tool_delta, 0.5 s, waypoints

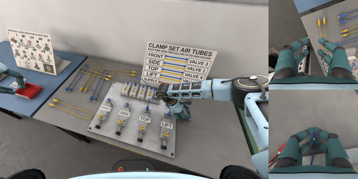R 303 577 254, 69 66 -31, -42 0 -91, 0, tips 19 -4 131, 19 6 132, -19 8 131, -19 -4 130. L -551 376 304, 12 99 -8, 55 0 83, 25, tips 19 20 131, 19 -20 131, -19 -20 131, -19 20 131. Base. Head -1 52. Camera 610, 0 79 62, 100 0 0

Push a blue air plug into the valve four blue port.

R517501486500500500500t500513493i500477487m500480490r500517490 L500499500501500501500t500500500i500500501m500500501r500500501 B501500500
